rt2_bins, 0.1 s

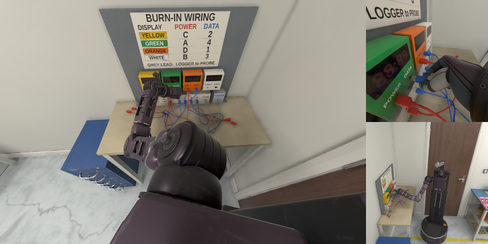R 225 -638 141, 11 -64 -76, -98 -20 2, 4, tips 14 28 105, 14 52 106, 5 38 52, -9 36 47, -18 35 42. Base. Head -78 52. Camera 66 -76 609, 13 -60 -79, -98 -21 0

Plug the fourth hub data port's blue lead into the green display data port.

0 129 127 128 128 128 128 255 128 128 128 128 128 128 128 128 128 128 128 128 128 128 128 128 128 128 128 128
